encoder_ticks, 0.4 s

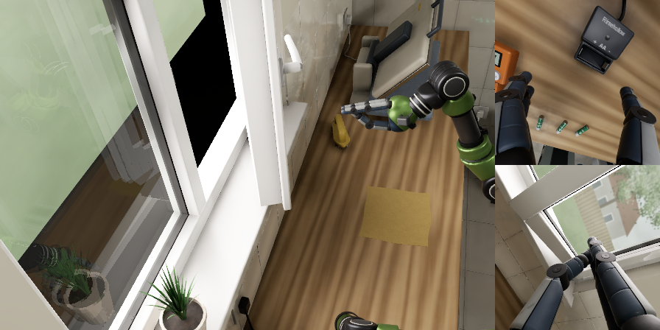R joints -1 23 132 23 -109 14, 648 -141 575, 97 23 -8, 15 -32 94, 0, tips 0 20 139, 12 24 158, -12 24 158. L joints 8 14 76 41 -77 99, 592 222 84, 7 -1 -100, 39 -92 4, 126, tips 0 75 145, 12 -74 147, -12 -74 147. Torso joints 816. Camera 503 826 1368, 31 -66 -69, -94 -31 -12
2038,2306,3554,2309,808,2212,0,0,20,139,12,24,158,-12,24,158,2142,2208,2911,2510,1170,3174,126,0,75,145,12,-74,147,-12,-74,147,816

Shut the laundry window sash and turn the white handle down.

2026,2441,3535,2303,816,2136,0,0,32,128,12,20,158,-12,20,158,2142,2208,2911,2510,1170,3173,126,0,75,145,12,-74,147,-12,-74,147,816
